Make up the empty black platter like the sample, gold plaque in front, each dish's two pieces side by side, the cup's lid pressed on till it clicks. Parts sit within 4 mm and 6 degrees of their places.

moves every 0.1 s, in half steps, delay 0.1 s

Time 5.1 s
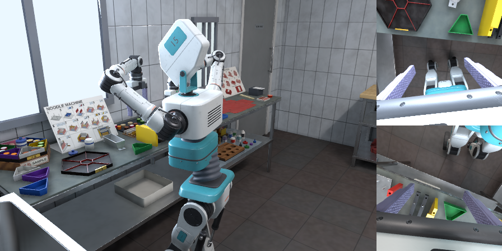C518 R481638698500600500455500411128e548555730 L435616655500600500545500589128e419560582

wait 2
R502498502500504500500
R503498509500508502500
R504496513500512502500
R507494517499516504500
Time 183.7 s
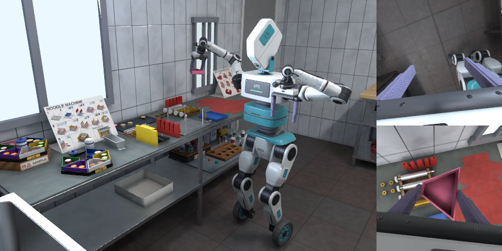C518 R521601908481591537589500546090e599578886 L634631665500600500438500579128e702592649

B501500500
B505500500
B512500500
B520500500
B529500500
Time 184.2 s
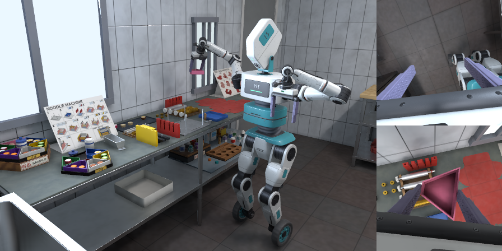C518 R519601906480591537589500546090e595578883 L632631663500600500438500579128e698592646

B537500500
B544500500
B550500501
B556500501
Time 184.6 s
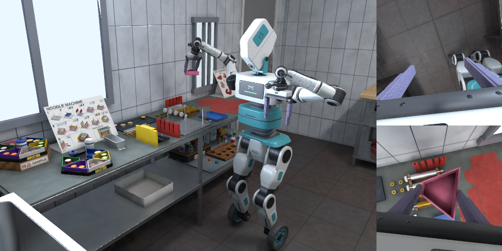C518 R505601896480591537589500546090e580578872 L618631652500600500438500579128e683592634

B561500500
B564500500
B567500500
B569500501
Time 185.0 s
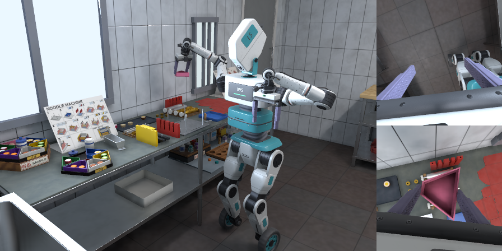C518 R483601878481591537589500546090e558578855 L597631636500600500438500579128e661592617

B570500501
B569500500
B567500500
B565500500
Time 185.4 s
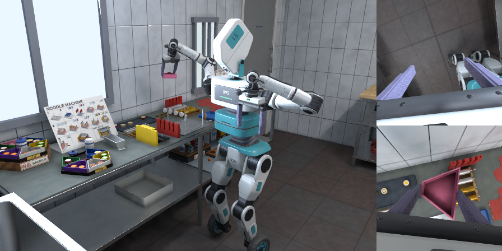C518 R459601859481591537589500546090e534578836 L573631616500600500438500578128e637592598

B562500501
B558500501
B553500500
B547500500
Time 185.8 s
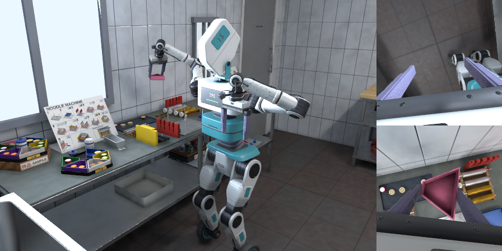C518 R438601842481591537589500546090e514578819 L552631600500600500438500578128e617592582

B539500500
B532500500
B524500500
B516500500
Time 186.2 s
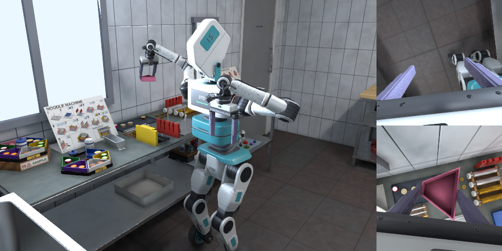C518 R425601832481591537589500546090e502578810 L539631590500600500438500578128e606592573

B508500500
B508500501
B519500504
B532500506
